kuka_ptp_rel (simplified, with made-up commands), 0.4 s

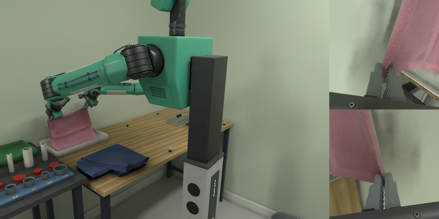R joints 55 8 -57 54 12 -58 -44, 861 -92 223, 70 -8 -71, 71 6 70, 4. L joints 70 23 -94 57 42 -33 -26, 866 172 200, 71 -11 -70, -71 -8 -70, 8. Torso joints 851. Base. Camera -574 985 702, 55 -79 -27, -81 -58 3

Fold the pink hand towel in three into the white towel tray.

R: PTP_REL {A1 -0.36, A2 2.63, A3 1.03, A4 8.16, A5 1.44, A6 -5.94, A7 0.08}
R: GRIP(1.5)
L: PTP_REL {A1 3.55, A2 3.41, A3 -1.38, A4 7.93, A5 0.80, A6 -5.04, A7 1.16}
L: GRIP(5.2)
